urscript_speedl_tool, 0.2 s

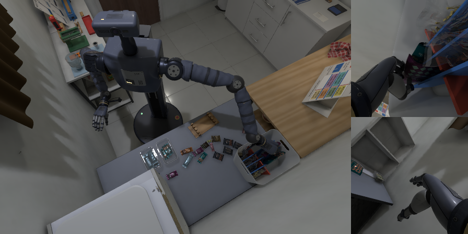R -516 1114 437, -7 62 -78, 4 -78 -62, 96, tips 15 -12 123, 21 106 124, 4 106 125, -13 107 122, -28 104 102. L 556 1134 289, 47 82 32, -69 12 71, 0, tips 17 -37 106, 20 -53 106, 6 -45 66, -10 -41 59, -22 -40 54. Base. Camera 1274, -3 91 41, 100 3 0

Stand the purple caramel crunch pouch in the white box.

speedl(in_tool([0.000, 0.000, 0.000, 0.00, 0.00, 0.00]), a=5) # right
rq_move(0) # right
set_thumb([0.000, 0.000, 0.000]) # right
set_index([0.000, 0.000, 0.000]) # right
set_middle([0.000, 0.000, 0.000]) # right
set_ring([0.000, 0.000, 0.000]) # right
set_little([0.000, 0.000, 0.000]) # right
speedl(in_tool([0.000, 0.000, 0.000, 0.00, 0.00, 0.00]), a=5) # left
rq_move(224) # left
set_thumb([-0.003, 0.024, 0.003]) # left
set_index([-0.006, -0.030, 0.001]) # left
set_middle([0.000, 0.001, 0.014]) # left
set_ring([0.001, -0.002, 0.013]) # left
set_little([0.003, 0.008, 0.015]) # left
set_base([0.000, 0.000, 0.00])
